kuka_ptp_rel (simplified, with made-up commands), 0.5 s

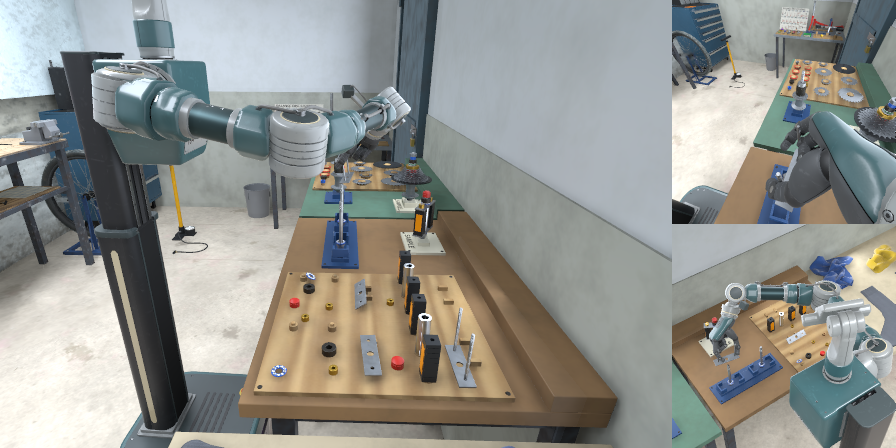R joints 79 15 -78 78 122 -75 -19, 441 146 200, -56 1 -83, 2 100 0, 28, tips 16 16 124, 16 72 124, 6 45 63, -10 43 55, -22 41 51. Torso joints 729. Base. Camera 498 -869 440, -6 92 -38, 100 7 1

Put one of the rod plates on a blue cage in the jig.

PTP_REL {A1 -0.26, A2 -1.16, A3 -0.66, A4 -1.21, A5 0.46, A6 -0.85, A7 -2.04}
GRIP(13.1)
SET_torso({t1 -0.9})
